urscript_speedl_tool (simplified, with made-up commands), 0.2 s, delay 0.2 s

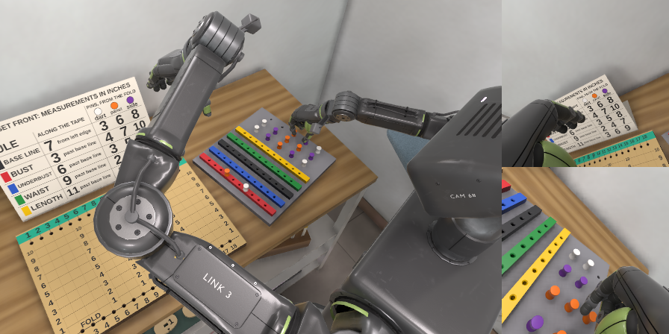R 216 915 801, 0 100 1, -73 -1 68, 14, tips 15 27 125, 15 67 125, 6 43 74, -10 40 66, -21 39 60. L -92 558 581, 0 100 0, 74 0 -67, 96, tips 15 12 123, 21 -106 124, 4 -106 125, -13 -107 122, -28 -104 102. Base. Camera 988, 6 81 59, 100 -7 0

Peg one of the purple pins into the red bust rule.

right: speedl(in_tool([-0.024, -0.008, 0.077, 0.00, 0.00, 0.00]), a=5)
right: rq_move(220)
right: set_thumb([0.000, 0.000, 0.000])
right: set_index([0.000, 0.000, 0.000])
right: set_middle([0.000, 0.000, 0.000])
right: set_ring([0.000, 0.000, 0.000])
right: set_little([0.000, 0.000, 0.000])
left: speedl(in_tool([0.000, 0.000, 0.000, 0.00, 0.00, 0.00]), a=5)
left: rq_move(0)
left: set_thumb([0.000, 0.000, 0.000])
left: set_index([0.000, 0.000, 0.000])
left: set_middle([0.000, 0.000, 0.000])
left: set_ring([0.000, 0.000, 0.000])
left: set_little([0.000, 0.000, 0.000])
set_base([0.000, 0.000, 0.00])
